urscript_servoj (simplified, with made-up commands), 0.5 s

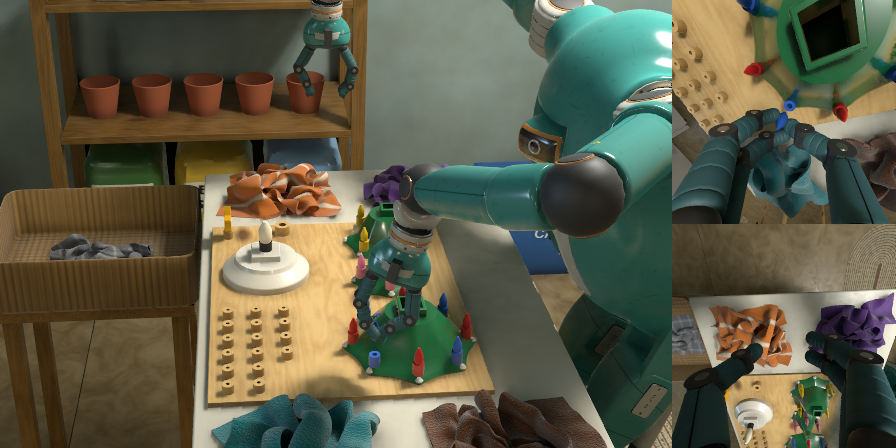R joints 107 97 -91 98 105 -82 -158, 461 -443 964, 0 0 -100, -100 -1 0, 47, tips 0 -32 145, 12 32 147, -12 31 147. L joints 95 81 -90 128 -110 64 -131, 443 246 850, 26 -1 -97, -87 42 -24, 0, tips 0 8 144, 12 -12 147, -12 1 143. Torso joints 439. Base. Camera 631 1543 1714, -9 -88 -47, -100 9 1
right: servoj([1.8597, 1.7014, -1.5822, 1.7161, 1.8257, -1.4298, -2.7641])
right: rq_move(161)
right: set_thumb([0.000, -0.032, 0.145])
right: set_index([0.012, 0.032, 0.147])
right: set_middle([-0.012, 0.031, 0.147])
left: servoj([1.6590, 1.4179, -1.5662, 2.2302, -1.9257, 1.1129, -2.2832])
left: rq_move(255)
left: set_thumb([0.000, 0.008, 0.144])
left: set_index([0.012, -0.012, 0.147])
left: set_middle([-0.012, 0.001, 0.143])
set_torso([0.439])
set_base([0.000, 0.000, 0.0000])

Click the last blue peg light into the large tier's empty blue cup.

right: servoj([1.8629, 1.7039, -1.5802, 1.7176, 1.8260, -1.4325, -2.7637])
right: rq_move(160)
right: set_middle([-0.012, 0.031, 0.146])
left: servoj([1.6342, 1.3920, -1.5940, 2.2199, -1.9877, 1.0980, -2.2520])
left: set_thumb([0.000, -0.007, 0.137])
left: set_index([0.012, 0.009, 0.137])
left: set_middle([-0.012, 0.007, 0.139])
set_torso([0.438])
